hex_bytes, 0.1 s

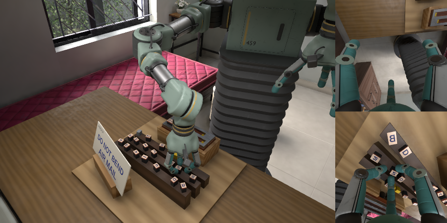R 44 566 501, 0 100 0, -90 0 44, 24, tips 0 -19 147, 17 10 147, -17 10 147. L 368 315 526, 0 100 0, -95 0 30, 142, tips 0 82 147, 71 -41 147, -71 -41 147. Base. Camera 659, 0 58 82, 100 0 0

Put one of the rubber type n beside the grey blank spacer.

801800805800800800D5D800800800800800800800800800800800800800800800000800800800800800800800800800800800800
